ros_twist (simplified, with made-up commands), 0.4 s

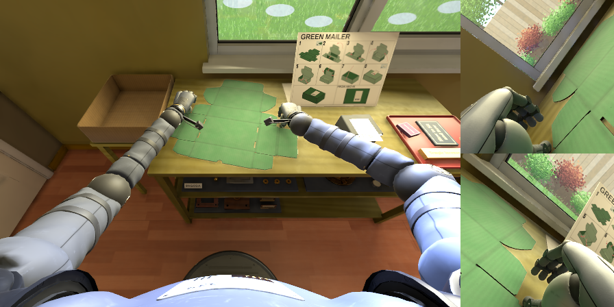R 705 -221 24, 37 -2 -93, 93 -5 37, 32, tips 15 22 124, 21 69 125, 4 69 125, -12 70 122, -27 72 109. L 796 181 27, 62 7 -78, -75 33 -57, 30, tips 15 -25 124, 21 -69 125, 4 -69 126, -12 -70 122, -27 -72 109. Base. Head 0 54. Camera 120 0 586, 58 0 -81, 0 -100 0

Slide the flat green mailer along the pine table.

right_twist: {linear: {x: 0.004, y: 0.019, z: 0.003}, angular: {x: 0.00, y: 0.01, z: 0.02}}
right_gripper: {position: 0.034}
right_thumb: {thumb_x: 0.001, thumb_y: 0.005, thumb_z: 0.001}
right_index: {index_x: 0.000, index_y: 0.000, index_z: 0.000}
right_middle: {middle_x: 0.000, middle_y: 0.000, middle_z: 0.000}
right_ring: {ring_x: 0.000, ring_y: 0.000, ring_z: 0.000}
right_little: {little_x: 0.000, little_y: 0.000, little_z: 0.000}
left_twist: {linear: {x: -0.009, y: -0.006, z: 0.004}, angular: {x: 0.00, y: -0.01, z: 0.02}}
left_gripper: {position: 0.037}
left_thumb: {thumb_x: 0.000, thumb_y: 0.000, thumb_z: 0.000}
left_index: {index_x: 0.000, index_y: 0.000, index_z: 0.000}
left_middle: {middle_x: 0.000, middle_y: 0.000, middle_z: 0.000}
left_ring: {ring_x: 0.000, ring_y: 0.000, ring_z: 0.000}
left_little: {little_x: 0.000, little_y: 0.000, little_z: 0.000}
cmd_vel: {linear: {x: 0.000, y: 0.000}, angular: {z: 0.000}}
head: {pan: 0.00, tilt: 0.00}
